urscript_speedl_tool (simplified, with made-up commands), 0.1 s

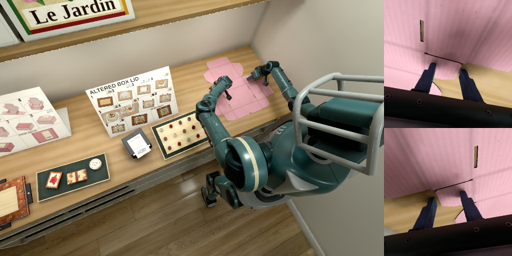R 517 1046 854, -22 93 30, -90 -8 -42, 46. L 247 1047 725, -10 93 35, -90 6 -43, 45. Base. Camera 1063, 9 91 40, 100 -9 0

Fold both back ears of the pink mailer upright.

right: speedl(in_tool([-0.003, 0.018, -0.009, 0.00, 0.00, 0.00]), a=5)
right: rq_move(152)
left: speedl(in_tool([-0.003, -0.018, -0.007, 0.00, 0.00, 0.00]), a=5)
left: rq_move(151)
set_base([0.000, 0.000, 0.00])
